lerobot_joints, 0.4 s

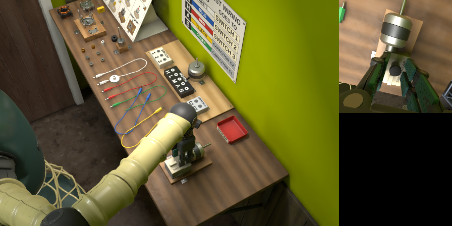R joints 144 44 40 106 -57 -76 31, 696 -282 95, -1 -1 -100, 18 -98 0, 33. Torso joints 400. Camera 473 -914 1246, 17 57 -80, 95 -31 -2
{"j1.pos": 143.6, "j2.pos": 44.2, "j3.pos": 40.3, "j4.pos": 106.1, "j5.pos": -56.9, "j6.pos": -76.4, "j7.pos": 30.6, "grip.pos": 29, "t1.pos": 400.4}

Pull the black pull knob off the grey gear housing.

{"j1.pos": 143.9, "j2.pos": 44.1, "j3.pos": 40.3, "j4.pos": 105.9, "j5.pos": -56.7, "j6.pos": -76.7, "j7.pos": 30.5, "grip.pos": 32, "t1.pos": 400.6}
